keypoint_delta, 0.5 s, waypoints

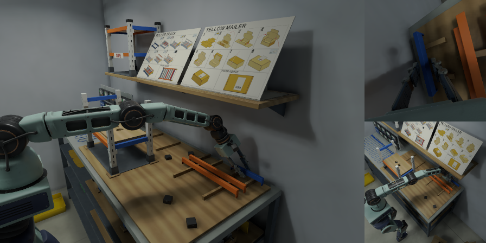R 291 516 879, 57 82 1, -69 49 -54, 36. Base. Camera 568, 0 30 95, 100 -1 0

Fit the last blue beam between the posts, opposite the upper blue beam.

R500499500475517481525483519
